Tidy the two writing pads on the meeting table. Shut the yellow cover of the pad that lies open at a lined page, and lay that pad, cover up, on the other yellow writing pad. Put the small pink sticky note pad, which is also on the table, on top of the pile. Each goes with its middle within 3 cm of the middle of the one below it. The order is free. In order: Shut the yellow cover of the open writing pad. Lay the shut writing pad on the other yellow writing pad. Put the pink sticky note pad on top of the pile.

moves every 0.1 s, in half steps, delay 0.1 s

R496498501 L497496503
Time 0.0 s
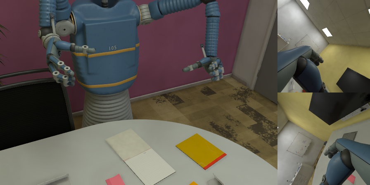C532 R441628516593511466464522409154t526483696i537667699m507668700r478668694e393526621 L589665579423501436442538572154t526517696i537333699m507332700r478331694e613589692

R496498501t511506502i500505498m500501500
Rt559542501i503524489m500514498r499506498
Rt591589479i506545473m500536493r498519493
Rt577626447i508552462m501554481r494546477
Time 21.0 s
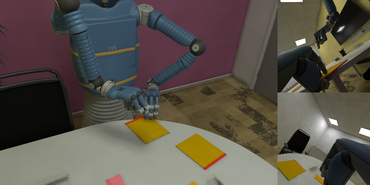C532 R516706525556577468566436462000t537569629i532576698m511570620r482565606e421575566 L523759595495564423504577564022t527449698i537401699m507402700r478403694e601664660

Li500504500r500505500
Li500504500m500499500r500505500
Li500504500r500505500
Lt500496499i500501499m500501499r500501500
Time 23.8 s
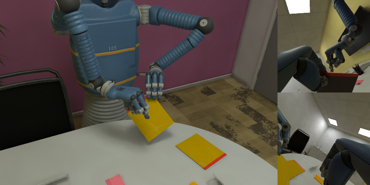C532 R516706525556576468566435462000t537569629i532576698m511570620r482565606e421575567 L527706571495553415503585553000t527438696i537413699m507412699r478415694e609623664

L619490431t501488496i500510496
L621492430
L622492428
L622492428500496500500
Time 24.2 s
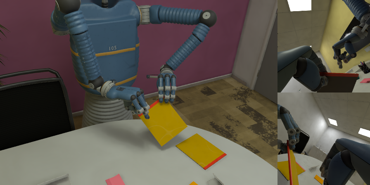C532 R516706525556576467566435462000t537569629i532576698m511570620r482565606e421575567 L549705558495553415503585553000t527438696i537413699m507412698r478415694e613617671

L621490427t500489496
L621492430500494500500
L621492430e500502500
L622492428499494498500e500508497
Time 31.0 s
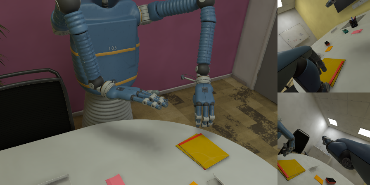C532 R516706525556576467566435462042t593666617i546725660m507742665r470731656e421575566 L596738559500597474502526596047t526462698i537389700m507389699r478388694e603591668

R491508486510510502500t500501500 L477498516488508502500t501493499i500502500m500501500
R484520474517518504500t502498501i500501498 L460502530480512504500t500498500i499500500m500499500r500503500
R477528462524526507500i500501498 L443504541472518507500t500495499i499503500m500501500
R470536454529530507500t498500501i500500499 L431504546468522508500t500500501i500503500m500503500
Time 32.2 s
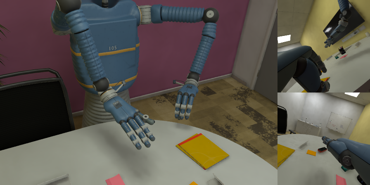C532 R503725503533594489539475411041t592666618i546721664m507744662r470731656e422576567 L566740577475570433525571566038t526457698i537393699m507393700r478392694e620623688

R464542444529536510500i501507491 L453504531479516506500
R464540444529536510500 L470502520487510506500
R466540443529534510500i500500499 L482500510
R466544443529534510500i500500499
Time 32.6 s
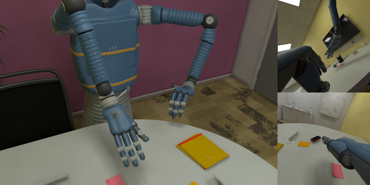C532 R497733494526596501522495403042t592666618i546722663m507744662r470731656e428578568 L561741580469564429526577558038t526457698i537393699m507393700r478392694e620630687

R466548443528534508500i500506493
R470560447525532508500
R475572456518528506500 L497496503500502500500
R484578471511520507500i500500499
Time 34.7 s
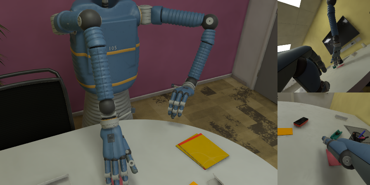C532 R491753485523597513501513401043t592666618i546725660m507744662r470731656e444597567 L560741580468564430526577558038t526457698i537393699m507393700r478392694e620630687

R490546503500496500500
R491544505
R496526517
R499512537503498497500m500499502
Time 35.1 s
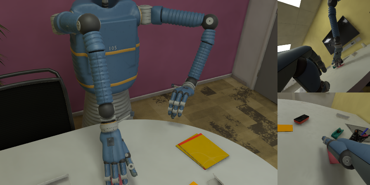C532 R491759485522597512503512401043t592666618i546725660m508745661r470731655e443601565 L560741580469564430526577558038t526457698i537393699m507393700r478392694e620630687

R503504557m500498503r499499501
R506498573510500497500
R508496589513500497500m500497504
R510494600514500499500r499497503
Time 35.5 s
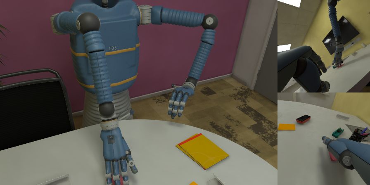C532 R491760493523597512504511401044t592666618i546725660m508746661r469733653e443597567 L560741580468564430526577558038t526457698i537393699m507393700r478392694e620630687

R512494612516500497500m499497504
R513492616516500497500r500497504
R512492619516498497500m499497504
R512492619517498496500m499497503
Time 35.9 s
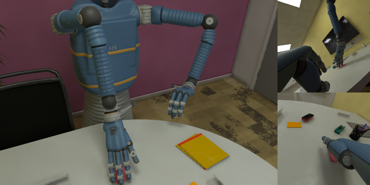C532 R494758510524596515503514401044t592666618i546725660m508746662r469732654e445591571 L561741580468564430526577558038t526457698i537393699m507393700r478392694e620630687

R512492619517498496500m500498502
R514492618517498496500r500497503
R514492618519498498500m499497503
R514492618519498498500m499497503
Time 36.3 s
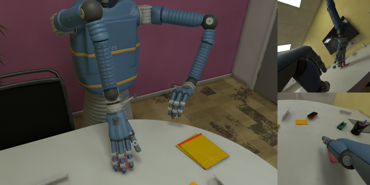C532 R496756528526595518504518402043t592666618i546725660m508745662r470731655e446585575 L560741580468564430526577558038t526457698i537393699m507393700r478392694e620630687

R512492619519500498500
R512494619517500496500
R512494619517498496500
R512494619517498496500r499498502
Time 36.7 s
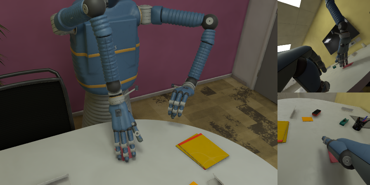C532 R499754547526594522504522403043t592666618i546725660m508745662r470731655e449581580 L561741580468564430526577558038t526457698i537393699m507393700r478392694e620630687

R512492619520498496500
R514492621520498496500
R511492620520498496500
R511492620517500496500
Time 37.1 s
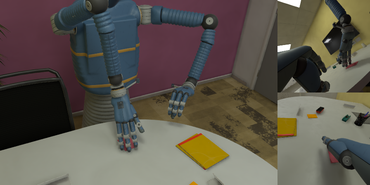C532 R501752565528592527505527404043t592666618i546725660m508745662r469731655e452578584 L560741580468564430526577558038t526457698i537393699m507393700r478392694e620630687

R511492620519498495500
R514492621519498495500
R512492619519498495500
R512492619520498496500r500498503e493506488
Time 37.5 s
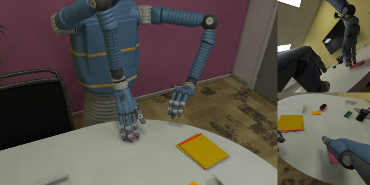C532 R504751583529591531505530405043t592666618i546725660m508745662r469731655e455576589 L560741580468564430526577558038t526457698i537393699m507393700r478392694e620630687

R511492620520500496500m499497504e485514476
R513492616520500496500e476524458 L493498504
R510494603e480526460 L469498515
R507492585517498496500r499497504e483518467 L439498529
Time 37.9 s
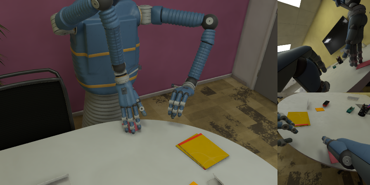C532 R506748603530589534505535406043t592666618i546725660m508745662r470731655e456577589 L559741580468564430526577558038t526457698i537393699m507393700r478392694e620630687

R503476554 L406496543e502522506
R499454524r499498502 L384496554
R484432493512494498500 L373496560
R466422465509488498500m500501498r500501498 L369498564
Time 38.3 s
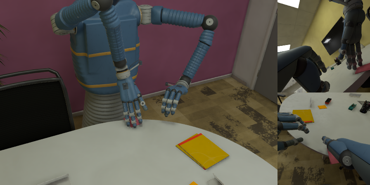C532 R507744610531587538506538408042t592666618i546725660m507742666r469729658e453573589 L546741587469564430526577559038t526457698i537393699m507393700r478392694e621634688

R440430443506478498500m501502497 L369496561
R416448426504472499500m501503497r501502498 L369498561
R402462418503466500500 L370502560
R395468413500464500500 L374508557
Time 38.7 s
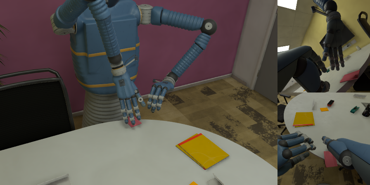C532 R495733599525586545520541411043t592666618i546725660m508745662r469732655e434563582 L522741598470564429526577559038t526457698i537393699m507393700r478392694e619641684

R393468414500464500500 L392530547e473582460
R395468416498464501500 L413554533
R395468416498466501500 L443576516
R396468414498466501500 L467582501
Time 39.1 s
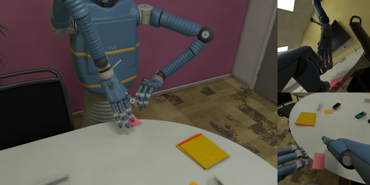C532 R480729587517585549537541417043t592666618i546725660m508745662r470732655e410560574 L508747604470564429526577559038t526457698i537393699m507393700r478392694e614656677

R396468414498466504500 L485572494
R396470414498464504500 L492556494
R396468414498464504500 L496532498502500499500
R400470419497466503500
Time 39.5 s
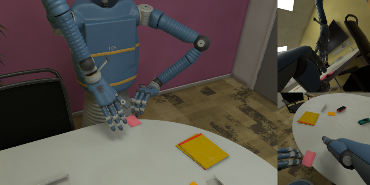C532 R461724572505585552555541427043t592666618i546725660m508745663r470732655e390557573 L505759603468563429526577558038t527457698i537393699m507393700r478392694e610664674

R428478443498476501500 L498502501
R457488470
hold
hold
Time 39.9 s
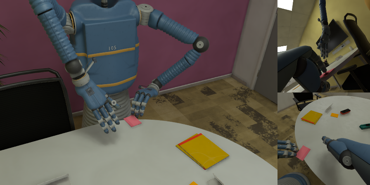C532 R451721564500585552563541434043t592666618i546725660m508745663r470732655e379558572 L505760603469564430526577558038t527457698i537393699m507393700r478392694e610664673

hold
hold
R501496502498500501500
hold
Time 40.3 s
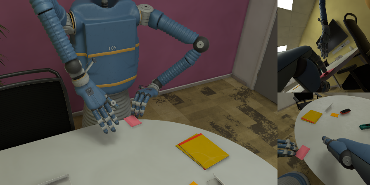C532 R451721564499586552562541433043t592666618i546725660m508745663r470732655e381557573 L505760603469564430526577558038t527457698i537393699m507393700r478392694e610664673

L501498504
R500498503
hold
hold
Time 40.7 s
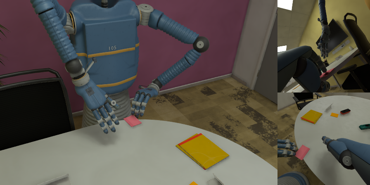C532 R451721564499586551562541433043t592666618i546725660m508745663r470732655e381557573 L505760603469564430526577558038t527457698i537393699m507393700r478392694e610664674

R470488476500488500500 L490498485
R441480453500478500500 L481498467
R428476440500476500500 L469496450
R435480450500480500500 L464494444t500496500i500503500m500504500r500504500e478506464
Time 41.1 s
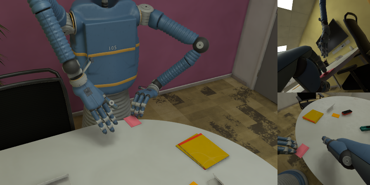C532 R445719559494586551568541439043t592666618i546725660m508745663r470732655e375558573 L503760599469564430526577558038t527457698i537393699m507393700r478392694e608665670

R460488470500488500500 L468494451t500495500i500504500m500505500r500505500
R481492487 L475494463t500495500i500504500m500505500r500505500
L488496479t500496500i500504500m500505500r500505500
Lt500496500i500504500m500505500r500505500
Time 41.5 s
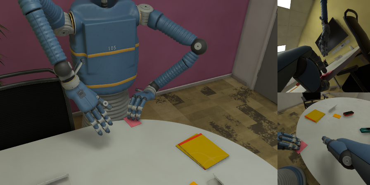C532 R439718554492586551571541443043t592666618i546725660m508745663r470732655e370559573 L498759592469564430527577559027t527451698i537398699m507399700r478398694e605665666

Lt500496500i500504500m500505500r500505500
Lt500496500i500504500m500505500r500505500
L500498503t499496500i500504500m500505500r500505500
Lt499501500i500504500m500500499r500505500
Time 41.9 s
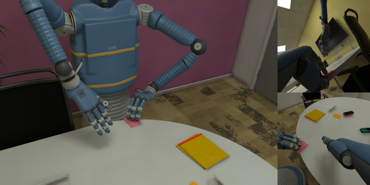C532 R439718554491586551571541443043t592666618i546725660m508745663r470732655e370559573 L498759591469564430527577558018t527448698i537403700m507404700r478405694e605666666

Li500504500m500500499r500505500
L500498503501500502500i500505500r500505500
Lt500499500i501500500r500501500
R500496503 L500494503t501492498i500502499m500502499
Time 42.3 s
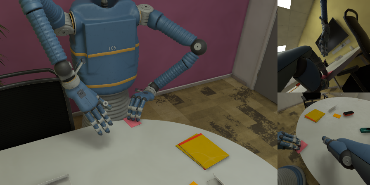C532 R439718554491586551571541443043t592666618i546725660m508745663r470732655e370559573 L498759591469564430526577558019t526450698i537406700m507403700r478410694e605666666

L500478500494500502500t501486497i500505498m500503499
L499458496488500505500t501483495i499508497m500505498r500502499
L497440490482500507500t501488496m500505498r501503499
L492430484479500509500t501493498i500508497m500505498r501504498
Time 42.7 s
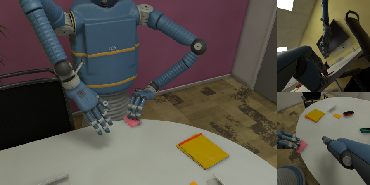C532 R439718554491586551571541443043t592666618i546725660m508745663r470732655e370559573 L498754591468560427525580555003t527438695i537410698m507408698r478410693e605665666

L488424476484500508500m500502500r500503499
L487426477t500496499
L489434480i500505499
L493450488t500495499i499506499e507474499
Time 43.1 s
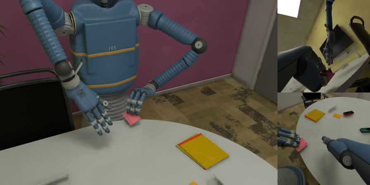C532 R439718554491586551571541443043t592666618i546725660m508745663r470732655e370559573 L496742586466554423522584549001t527437695i537411698m507409698r478412693e606661665

L496470495497500500500m500501500r501502500
Lt500494499
Li500507498m500502500
Lt500493498r500502499
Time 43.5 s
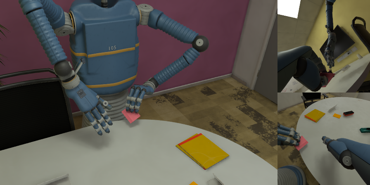C532 R439718554491586551571541443043t592666618i546725660m508745663r470732655e370559573 L496739585466553423522585549000t527437696i536412699m507410698r479413693e607660666

Lt500492498i500508498m500502500
Lm500502499r500502499
Li500508497m500502499
Lt500491497i500509497m500503499
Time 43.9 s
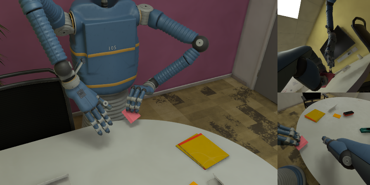C532 R439718554491586551571541443043t592666618i546725660m508745663r470732655e370559573 L496739585466553422522585548000t527437696i537412699m507411698r479414693e607660666

R504496505
hold
hold
hold
